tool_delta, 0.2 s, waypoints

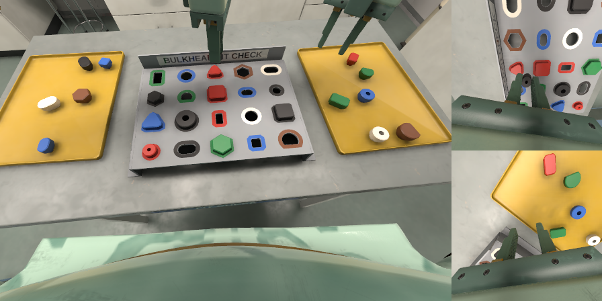R 238 262 375, -1 100 0, 87 1 -49, 36. L -18 236 317, -1 100 -1, -16 -1 -99, 18. Base. Head -2 66. Camera 357, 0 91 41, 100 0 0

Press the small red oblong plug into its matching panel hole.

R534524500500500500500 L553501500500501500482 B500500500
